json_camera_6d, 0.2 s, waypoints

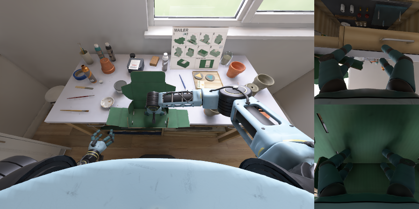R -17 50 695, 0 30 95, -100 0 0, 69, tips 19 -43 131, 19 42 131, -19 43 131, -19 -43 131. L -321 182 655, 2 -49 87, -100 5 5, 65, tips 19 40 131, 19 -41 131, -19 -40 131, -19 41 131. Base. Head 1 59. Camera 1395, 0 -51 -86
{"right": {"position": [-0.017, 0.050, 0.695], "rotation": [0.005, 0.952, -0.305, -1.000, 0.005, -0.003], "gripper": 0.069, "thumb": [0.019, -0.043, 0.131], "index": [0.019, 0.042, 0.131], "middle": [-0.019, 0.043, 0.131], "ring": [-0.019, -0.043, 0.131]}, "left": {"position": [-0.321, 0.182, 0.655], "rotation": [0.067, 0.868, 0.491, -0.997, 0.046, 0.054], "gripper": 0.065, "thumb": [0.019, 0.040, 0.131], "index": [0.019, -0.041, 0.131], "middle": [-0.019, -0.040, 0.131], "ring": [-0.019, 0.041, 0.131]}, "base": [0.000, 0.000, 0.000], "head": [0.013, 1.038]}

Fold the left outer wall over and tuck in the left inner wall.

{"right": {"position": [-0.016, 0.055, 0.703], "rotation": [0.006, 0.954, -0.301, -1.000, 0.005, -0.001], "gripper": 0.071, "thumb": [0.019, -0.043, 0.131], "index": [0.019, 0.045, 0.132], "middle": [-0.019, 0.043, 0.131], "ring": [-0.019, -0.043, 0.131]}, "left": {"position": [-0.321, 0.168, 0.663], "rotation": [0.067, 0.869, 0.489, -0.997, 0.047, 0.055], "gripper": 0.065, "thumb": [0.019, 0.041, 0.131], "index": [0.019, -0.041, 0.131], "middle": [-0.019, -0.040, 0.131], "ring": [-0.019, 0.041, 0.131]}, "base": [0.000, 0.000, 0.000], "head": [0.013, 1.038]}
